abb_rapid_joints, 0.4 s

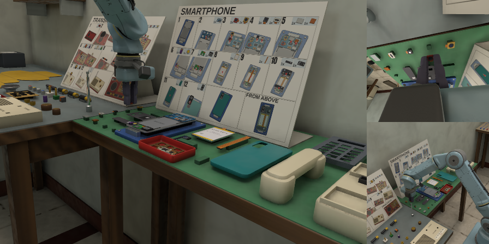R joints 11 39 30 93 -40 63 -81, 601 77 39, 0 -1 -100, 100 2 0, 11. Torso joints 389. Camera 104 -597 222, 70 66 -28, 69 -72 4
MoveAbsJ [11.1,39.3,29.7,92.9,-40.4,63.2,-81.3], vmax, fine, tool0;
g_MoveTo 11.1;
Set_torso [388.6];

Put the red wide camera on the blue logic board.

MoveAbsJ [19.9,38.0,29.5,91.4,-39.8,66.0,-92.1], vmax, fine, tool0;
g_MoveTo 8.3;
